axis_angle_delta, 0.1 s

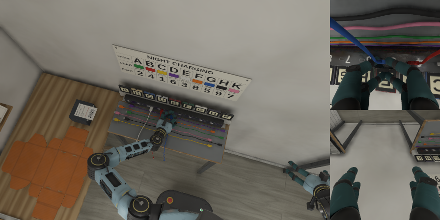R 390 -349 1229, 57 0 -82, 0 100 0, 112, tips 19 -66 131, 19 66 131, -19 66 131, -19 -66 131. L 579 248 907, 89 -15 -43, 15 99 -4, 9, tips 19 7 128, 19 -18 132, -19 -4 130, -19 6 130. Base. Camera 150 156 2227, 32 9 -94, 27 -96 0

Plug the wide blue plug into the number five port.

right position: 0.0 0.0 0.0; thumb: 0.0 0.0 0.0; index: 0.0 0.0 0.0; middle: 0.0 0.0 0.0; ring: 0.0 0.0 0.0
left position: 0.4 0.1 -0.1; rotation: -0.15 -0.49 -0.86 1.1; gripper: 0.0; thumb: 0.0 -2.1 -1.3; index: -0.1 3.7 -2.0; middle: 0.0 3.2 -2.5; ring: 0.0 -3.2 -2.4
base: 0.0 0.0 0.0
